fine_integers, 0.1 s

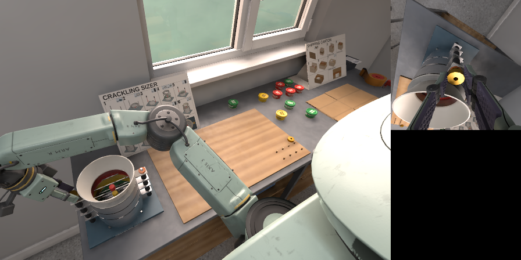R 610 393 204, 13 -26 -96, 87 49 -1, 29. Base. Camera 180 211 736, 64 -35 -69, -48 -88 0
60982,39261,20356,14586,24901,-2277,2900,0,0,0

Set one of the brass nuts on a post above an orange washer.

61114,39212,20256,16457,23879,-2653,2041,-1,-3,0
